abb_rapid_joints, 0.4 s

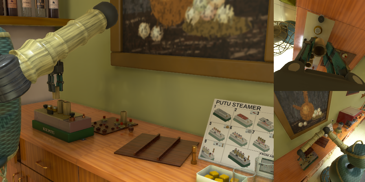R joints 116 -3 73 97 -64 -70 0, 563 300 234, 0 0 -100, 100 2 0, 36. Torso joints 727. Base. Camera -324 -1175 536, 71 68 -19, 69 -72 1
MoveAbsJ [116.1,-3.2,72.7,96.5,-64.5,-70.1,-0.1], vmax, fine, tool0;
g_MoveTo 36.1;
Set_torso [727.3];
Set_base [0.0,0.0,0.0];

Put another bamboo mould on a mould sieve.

MoveAbsJ [116.3,-4.2,72.9,98.4,-64.5,-69.0,2.5], vmax, fine, tool0;
g_MoveTo 31.9;
Set_torso [726.1];
